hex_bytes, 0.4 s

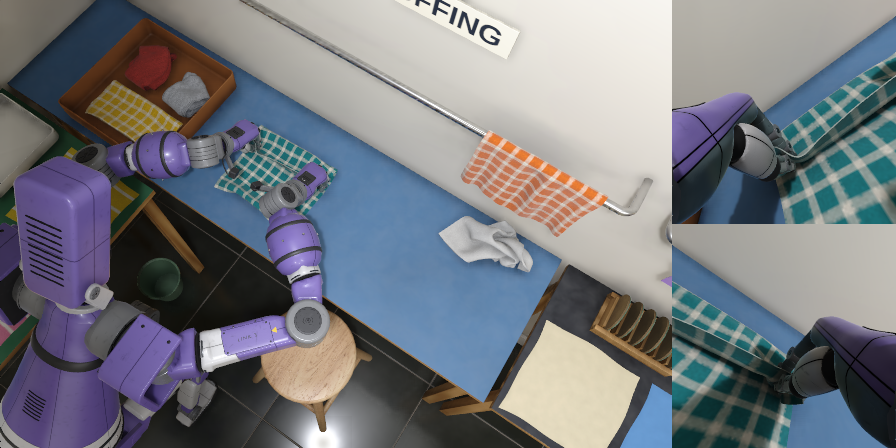R -46 1320 615, 13 98 17, 58 -21 78, 0, tips 14 47 124, 22 53 126, 3 49 127, -12 47 121. L -208 1320 727, 13 98 17, -58 21 -79, 0, tips 15 -43 124, 22 -51 126, 4 -47 125, -13 -47 121. Base. Camera 2126, 1 93 35, 100 -1 0

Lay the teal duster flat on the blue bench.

8057DB7F9800800800FFF7EB7A485C80F85083C7F88458197F382980D7F4831801800800800FFF7F786C84F80F7B38337F77BE8238007D680D800800800
